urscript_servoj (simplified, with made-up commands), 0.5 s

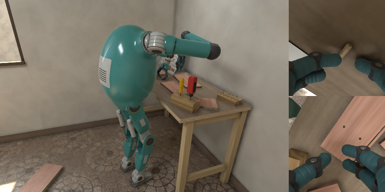R joints 74 49 -54 118 93 -99 60, 343 -101 969, -13 7 -99, 92 39 -9, 14, tips 0 -16 145, 12 15 146, -12 15 147. L joints 66 41 -67 72 -98 98 -27, 440 232 782, -36 13 -92, 31 -92 -25, 28, tips 0 33 142, 12 -3 131, -12 -21 131. Torso joints 484. Base. Camera -623 -1047 1325, 52 75 -41, 83 -56 1
right: servoj([1.2953, 0.8597, -0.9440, 2.0665, 1.6269, -1.7325, 1.0518])
right: rq_move(227)
right: set_thumb([0.000, -0.016, 0.145])
right: set_index([0.012, 0.015, 0.146])
right: set_middle([-0.012, 0.015, 0.147])
left: servoj([1.1503, 0.7222, -1.1766, 1.2482, -1.7152, 1.7073, -0.4693])
left: rq_move(199)
left: set_thumb([0.000, 0.033, 0.142])
left: set_index([0.012, -0.003, 0.131])
left: set_middle([-0.012, -0.021, 0.131])
set_torso([0.484])
set_base([0.000, 0.000, 0.0000])

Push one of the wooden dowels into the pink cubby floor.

right: servoj([1.2969, 0.8607, -0.9429, 2.0675, 1.6276, -1.7333, 1.0524])
right: rq_move(225)
right: set_index([0.012, 0.015, 0.147])
left: servoj([1.0266, 0.9095, -1.1255, 1.6260, -1.8697, 1.4619, -0.2725])
left: rq_move(195)
left: set_thumb([0.000, 0.028, 0.130])
left: set_index([0.012, -0.016, 0.131])
left: set_middle([-0.012, -0.018, 0.131])
set_base([0.000, 0.000, 0.0001])
